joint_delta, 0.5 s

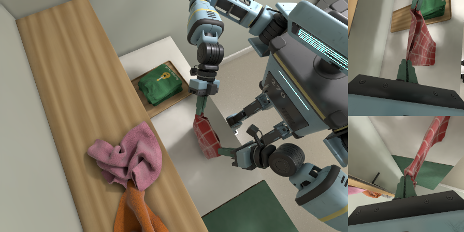R joints 131 53 -98 126 -94 43 159, 468 -84 366, 41 62 -66, -85 0 -53, 2. L joints 147 45 -112 127 -95 45 -9, 463 80 364, 46 -48 -75, -85 0 -52, 2. Torso joints 452. Base. Camera 670 117 1044, -15 -31 -94, -91 42 0

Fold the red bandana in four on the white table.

R538512537528548542518498 L540515538523561539497498 B500500500
